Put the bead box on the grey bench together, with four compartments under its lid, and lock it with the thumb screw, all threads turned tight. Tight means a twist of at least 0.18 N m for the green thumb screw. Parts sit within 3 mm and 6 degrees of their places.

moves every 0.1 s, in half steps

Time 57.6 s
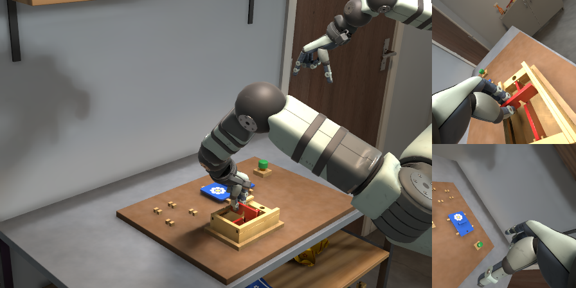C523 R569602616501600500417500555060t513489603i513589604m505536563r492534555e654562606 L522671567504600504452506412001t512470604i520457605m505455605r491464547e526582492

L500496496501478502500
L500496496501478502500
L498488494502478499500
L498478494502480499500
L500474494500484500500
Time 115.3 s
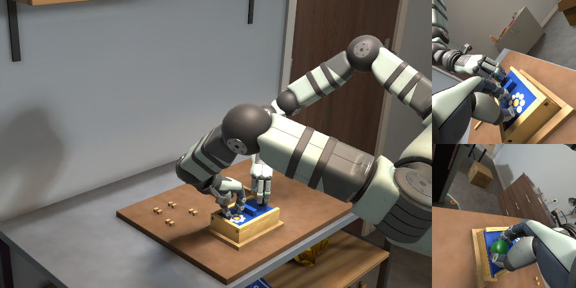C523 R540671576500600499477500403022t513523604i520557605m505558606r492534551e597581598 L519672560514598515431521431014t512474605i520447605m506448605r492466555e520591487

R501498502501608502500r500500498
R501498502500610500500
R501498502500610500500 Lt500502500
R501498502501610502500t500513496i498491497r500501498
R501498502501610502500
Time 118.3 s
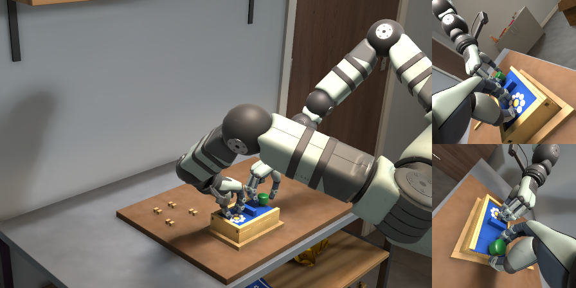C523 R540671577500600500409500459031t513517604i520561605m505561605r491535551e609571601 L519672560514598515431520431015t513475604i520447605m506448605r492466555e520591487

R503500501500394500500r501499504 Lt500502501
R502500499500394500500
R501500497500394500500r500500501
R501500497500394500500
R502500499500394500500i500498500 Lt500502501
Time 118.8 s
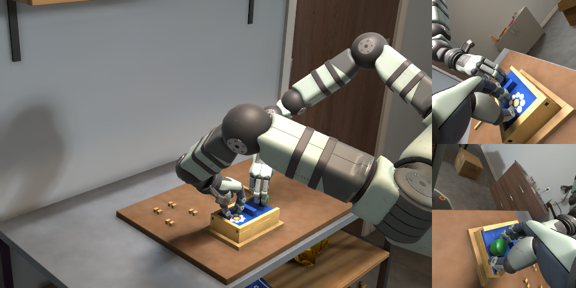C523 R539671577500600500472500404032t513517604i520562605m505561605r492534554e600579600 L519672560514598515431520431014t513474605i520447605m506448605r492466555e520591487

R504498498502394499500
R504498498502394499500
R503498497502396499500m501500500 Lt499502500
R504500498500396500500
R502500499500394500500
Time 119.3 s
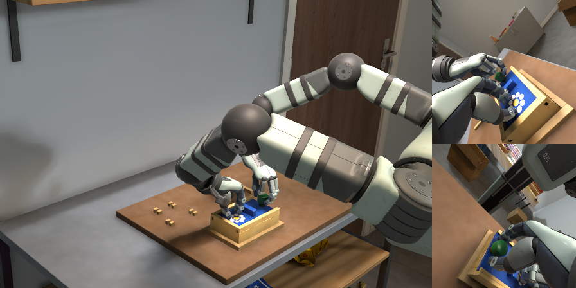C523 R539671577499600500569500428032t513517604i520560605m505562605r492534554e585590587 L519672560514598515431520431013t513474604i520447605m506448605r492466555e520591487

R502500499502396499500
R503498497502404499500i500501500
R503498497502416499500e474514437
R504500498502446499500r500500501
R504500500500478500500
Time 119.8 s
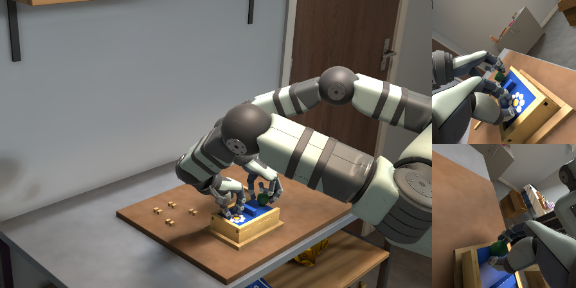C523 R539671577500600500599500487032t513517604i520561605m506562605r492534554e577594571 L519672560514598515431521431013t512473604i520447605m506448605r492466555e520591487

hold
hold
hold
R502498499500504500500t500501500m500498500r500500501
R503498501500508500500t500505500i500496500m500495500
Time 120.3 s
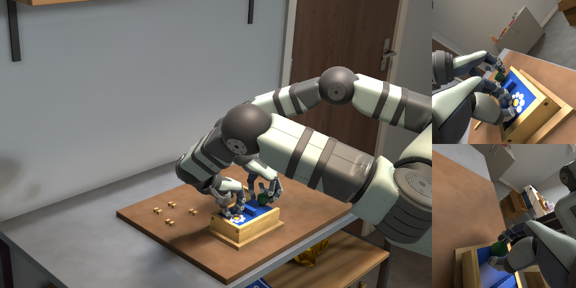C523 R539671577500600500599500488032t513517604i520561605m506561605r492534555e577594571 L519672560514598515431520431013t512474604i520447605m506448605r492466555e520591487

R504498500500514500500t500505500m500494500 Lt500503501
R504498500500526500500t500505500i500496500m500499500
R503498501500558500500t500502500i500496500
R503500501500590500500t500499500i500495500
R503500503498606501500t500504499i499498500m500495499r500500499
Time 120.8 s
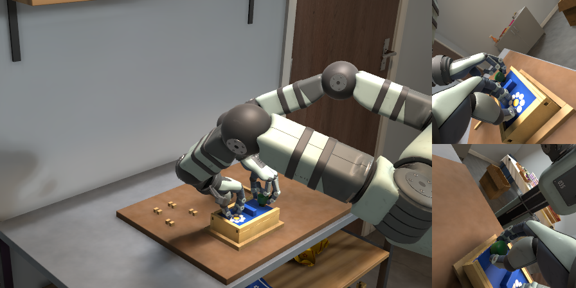C523 R539671577500600500587500450025t512521605i521557606m506560606r492534556e580593579 L519672560514598515431521431013t513474605i520447605m506448605r492466555e520591487

R503498501498608501500t501510498i499496499m499493498r500500498
R503498501500608500500t501516496i499494498m499490497r500500497
R500498500501610502500i499493498
R500498500501610502500m500490496r500500498 Lt500502500
R498498501499610503500m500489496r500500498e568464554
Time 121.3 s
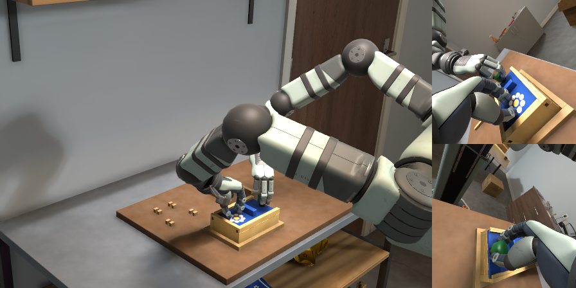C523 R540671576501600500497500400021t513524604i520557605m505559606r492534552e594583595 L519672560514598515431520431014t512474605i520447605m506448605r492466555e520591487

R499498503499610503500r500500498
R499498503501608502500r500500498
R497498503500608500500
R497498503500610500500r500500498
R498498505501612502500
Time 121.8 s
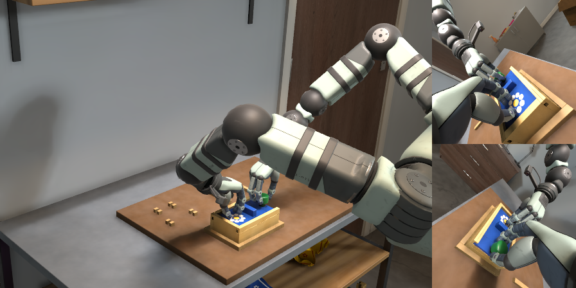C523 R540671576501600499415500447021t514524604i521557605m506559606r492534549e608574603 L519672560514598515431520431014t512474604i520447605m506448605r492466555e520591487

R498498505501610502500e499472477 Lt501502501
R498498505503608501500t498513496m499490497r500501498
R498500505502606499500e458486450
R500498504503604501500e445500445
R502498504501602502500
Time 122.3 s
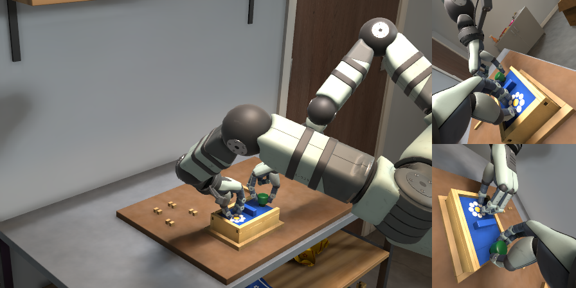C523 R540671576500600499407501538021t513522604i520556605m505557605r492535547e602569593 L519672560514598515431521431013t513473605i520447605m506448605r492466555e520591487

R502500504502604499500t498515495m500493497r500501500e427508407
R502500504502608499500
R503498503502602499500e441532425
R504498505500592500500
R506498504500562500500t500512497i499496499m500494498e473520455
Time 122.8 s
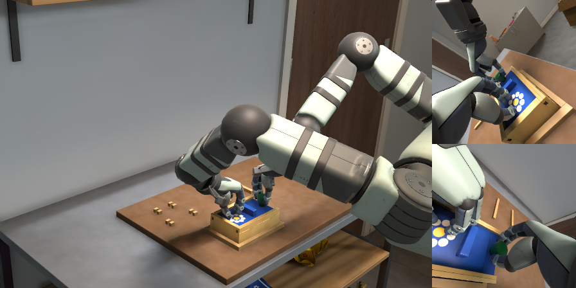C523 R539671576500600499463501593022t511522604i520555605m505557605r492536547e587574573 L519672560514598515431521431012t513473604i520447605m506448605r492466555e520591487

R505498502501528502500t501511497i499497499m500495498
Rt501513497i499496499m500494499 Lt499504501
R506498504500500500500t501515496m500493498 Lt499504500
Rt501514496
R505498502501496497500t500506499i499498500m500497499 Lt500504500
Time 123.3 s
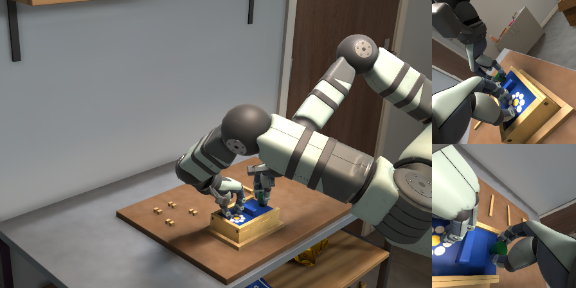C523 R539671576499600500475500597022t512522604i520556605m505558605r492536547e585575569 L519672560514598515431521431013t513474604i520447605m506448605r492466555e520591487

R506498504502492499500t499500500i500501500m500501500
R506498504500474500500t500499500
R506498504500452500500m500501500
R503500503500428500500t499500500i500501500m500502500
R503500501500408500500t500499500i500502500m500503500 Lt500503501
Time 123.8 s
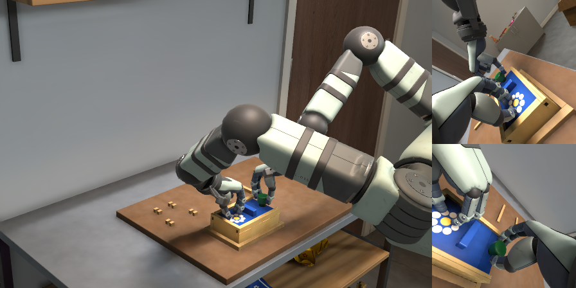C523 R540671577500600500439500579027t511519605i520558605m505560606r492536547e589571574 L519672560514598515431521431014t513474604i520447605m506448605r492466555e520591487

R503500503500398500500t499497500i500503500
R503500503500398500500t500497499e567490594
R503498501500400500500t500499500i500502500r500499502e561490570
R502498499501398502500t501500500r500499504e553498560
R500496500501396502500r500499504 Lt499502501
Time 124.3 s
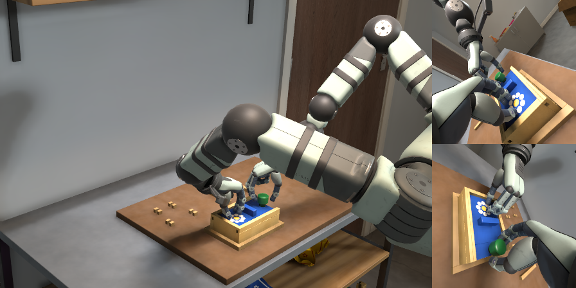C523 R540671577500600501400500501032t512517604i520561605m505561606r492535550e605567593 L519672560514598515431520431014t513475604i520447605m506448605r492466555e520591487

R501498502500396500500r500499505
R501500502500394500500t501500500r500499504 Lt500502501
R500500500500392500500r500499503
R502500499500394500500i499500500
R502500499500394500500
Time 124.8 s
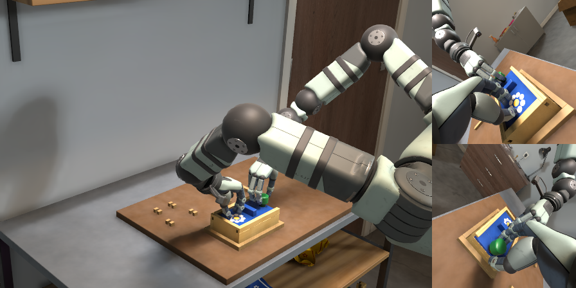C523 R540671577500600500441500419032t513517604i520562605m505561606r492533555e606575602 L519672560514598515431520431014t513474605i520447605m506448605r492466555e520591487

R502500499500394500500
R504500498500394500500
R504500498502394499500
R504500498502394499500i500498500
R504498498502396499500
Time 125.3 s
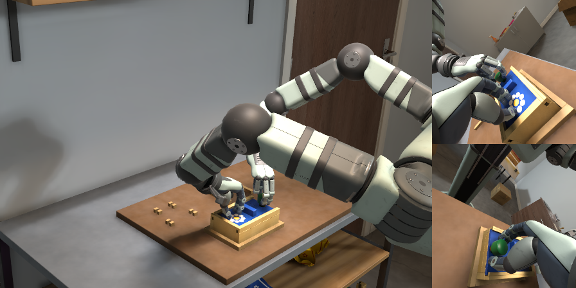C523 R539671577499600500532500405032t513517604i520562606m505562606r492533555e591585593 L519672560514598515431520431013t513474605i520447605m506448605r492466555e520591487

R504498498501396497500m500499499
R502498499502394499500 Lt499502500
R502500499500394500500i500501500
R503500497500402500500i500501500
R503500497502412499500m500499500e473514435
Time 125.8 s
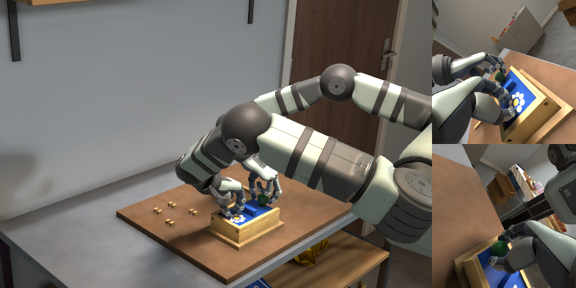C523 R539671577500600499595500468032t513517604i520561606m505561605r492533555e579594578 L519672560514598515431520431013t513474604i520447605m506448605r492466555e520591487

R504498498502436499500
R504498500500468500500
hold
Rm500501500
Rr500500501
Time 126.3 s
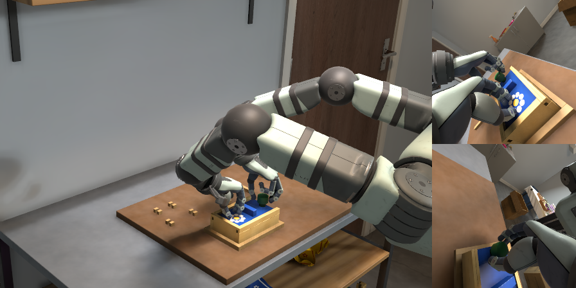C523 R539671577500600500599500490032t513517604i520562606m505561605r492533555e577594571 L519672560514598515431520431013t513474604i520447605m506448605r492466555e520591487

Rt500503500i500496500m500497500
Rt500505500i500494500m500496500
Rt500505500i500494500m500496500
R502498499500502500500t500504500i500494500m500501500 Lt499503501
Rt500506499i500496499m500497499
Rt502518495i499490497m500491497r500500498
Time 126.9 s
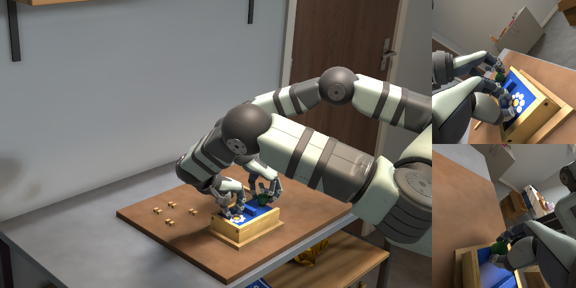C523 R539671577500600500599500488024t513521605i520556606m505559605r492533556e577594571 L519672560514598515431520431014t512474604i520447605m506448605r492466555e520591487

R504500498500502500500t503525490i498487495m499487495
R504500498500504500500t502524491r500500497
R504498500500520500500t502524491i498486496m500487496
R504498500500546500500t503527489i498485495m500486495r500500498
R503500501500566500500t503526490r500500498
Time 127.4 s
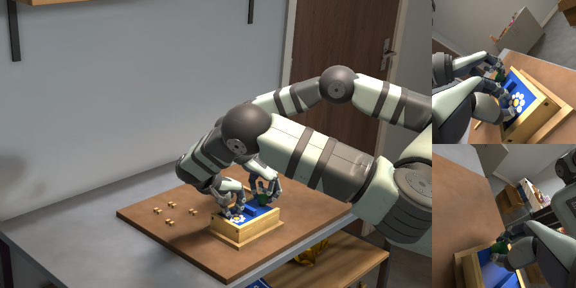C523 R539671577500600500596500473020t513523604i521554605m505557605r492533552e578594574 L519672560514598515431521431013t513474605i520447605m506448605r492466555e520591487

R503500501500572500500t502524491i497487496m499487495r500500498
R503500501500572500500r500500498
R503500501501572502500t503527489i497485495m500485494r500500498
R500500500501566502500t503526490i498486495m500486495r500500498
R500498500498552501500t504529488i498484494m500485494r500501498
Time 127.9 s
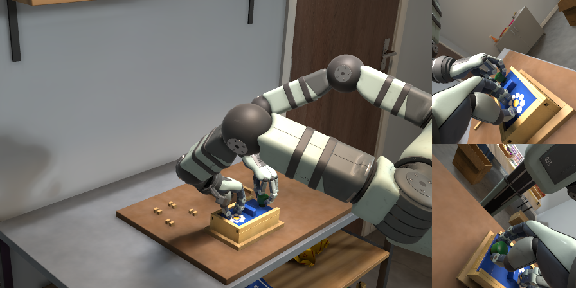C523 R540671577500600500561500421020t512523604i520555606m505558605r492534549e585590586 L519672560514598515431520431014t512474605i520447605m506448605r492466555e520591487

R501500502498542501500t504532486i497482493m499483493
R501500502501538502500t505533484m499482492
R500498500501538502500r500501499 Lt500502501
R498498501500538500500
R499498503500538500500 Lt500502500
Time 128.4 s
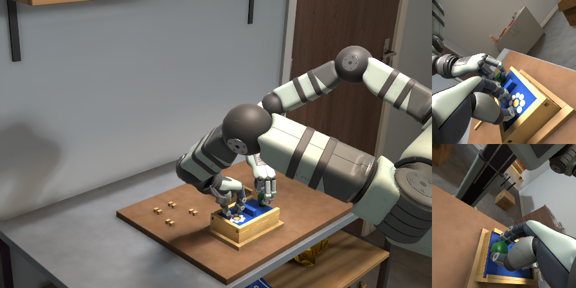C523 R540671577501600500529499404019t513524604i520555606m504558605r492535547e590586593 L519672560514598515431520431014t512474605i520447605m506448605r492466555e520591487

R499498503501538502500
R499498503501540502500 Lt500502500
R499498503501540502500t503532485i498480492r499501500
R499498503501538502500
R499498503501538502500
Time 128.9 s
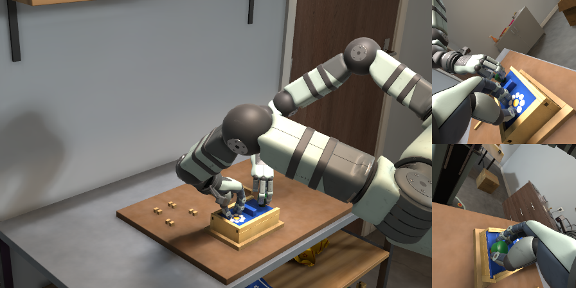C523 R540671576500600500495500400019t514525604i522554605m504558605r491536547e596582597 L519672560514598515431520431014t512474604i520447605m506448605r492466555e520591487

R499498503501538502500e524492521
R498498505501538502500
R498498505501540502500
R498500505500540500500
R498500505500540500500 Lt501502501
